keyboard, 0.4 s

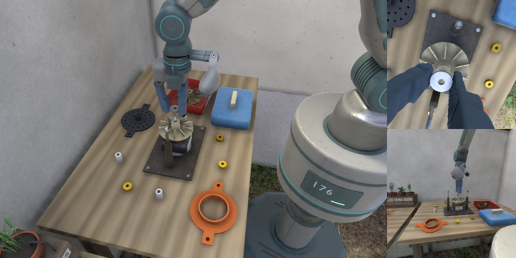R -38 457 554, 1 100 1, 97 -1 -23, 28. Base. Camera 620, 0 69 72, 100 0 0

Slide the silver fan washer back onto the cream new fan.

> a1 f9 s4 x27
